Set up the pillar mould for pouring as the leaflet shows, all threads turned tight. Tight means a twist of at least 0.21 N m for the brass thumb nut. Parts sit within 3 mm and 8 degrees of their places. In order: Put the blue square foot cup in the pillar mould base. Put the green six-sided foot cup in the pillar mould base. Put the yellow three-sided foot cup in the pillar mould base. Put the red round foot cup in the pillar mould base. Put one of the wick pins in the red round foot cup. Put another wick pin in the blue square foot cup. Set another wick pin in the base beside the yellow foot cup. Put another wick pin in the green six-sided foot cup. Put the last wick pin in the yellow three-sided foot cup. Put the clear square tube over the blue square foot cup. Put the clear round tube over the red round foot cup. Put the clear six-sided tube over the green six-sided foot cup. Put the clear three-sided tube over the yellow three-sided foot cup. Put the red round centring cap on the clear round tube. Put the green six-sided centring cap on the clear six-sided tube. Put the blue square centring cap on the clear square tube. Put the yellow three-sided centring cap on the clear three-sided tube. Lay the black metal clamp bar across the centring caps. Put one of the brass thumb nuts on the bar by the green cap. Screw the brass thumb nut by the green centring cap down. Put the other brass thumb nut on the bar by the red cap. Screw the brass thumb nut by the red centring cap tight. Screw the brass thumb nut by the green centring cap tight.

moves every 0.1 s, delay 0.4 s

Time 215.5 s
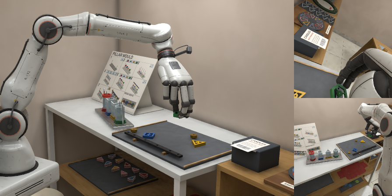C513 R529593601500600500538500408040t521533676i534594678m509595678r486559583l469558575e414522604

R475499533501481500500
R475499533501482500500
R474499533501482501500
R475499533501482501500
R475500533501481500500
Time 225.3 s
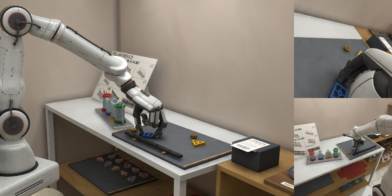C513 R504626635500600500597500475039t521534677i534595679m509594679r486557594l470555584e388515599

Rr500500496l501501496
R500495500
R500487501r500501496l500501497
R499476501r500501496l500501497
R497464503500499500500
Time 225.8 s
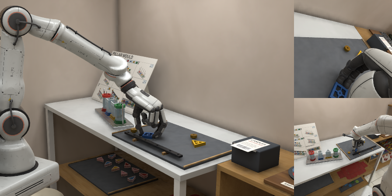C513 R504626635500600500597500475038t521534677i534594678m509593678r486557590l470556581e387515599

R496455507500498500500r499501497l500500498
R492454513500497500500
R488456520500496501500
R484462528500493501500
R480472535500492501500
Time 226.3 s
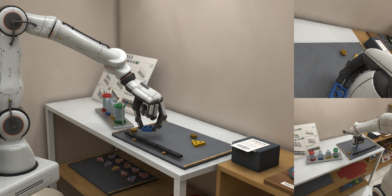C513 R503616636500600500597500475038t521534677i534593678m509593678r486558584l470558576e383515597

R477481540500491501500
R475490542500490501500
R474496545500489501500
R474499546501489501500
R474501545501490501500
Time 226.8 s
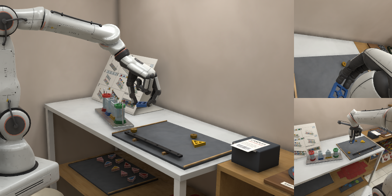C513 R497596646500600500599500483038t521534677i534593678m509593678r486559583l469558575e377514594

R474501544501490500500
R474500544501490500500
R474500544501490501500
R475501544501490501500
R475502543501490501500
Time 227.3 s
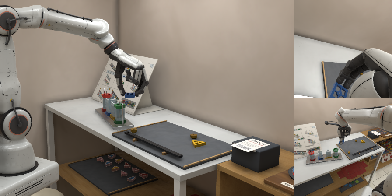C513 R482592672500600499600500503038t521534677i534593678m509593678r486559583l469558575e378514594

R475503541501490501500
R477504539501491501500
R479508537502491501500
R482512531502493501500
R488515519501495500500
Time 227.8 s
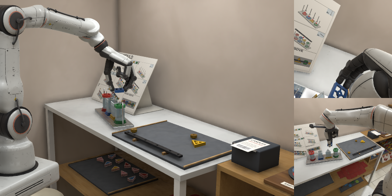C513 R469592696500600498598500522038t521534677i534593678m509593678r486559583l469558575e381515599

R494516509
R499510502
hold
R500499499501500501500
hold
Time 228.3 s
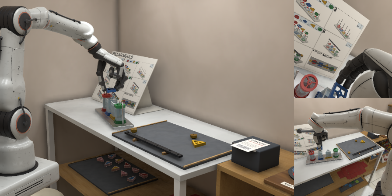C513 R459597714500600498594501535038t521534677i534593678m509593678r486559583l469558575e385515607

hold
hold
hold
R501500498
hold
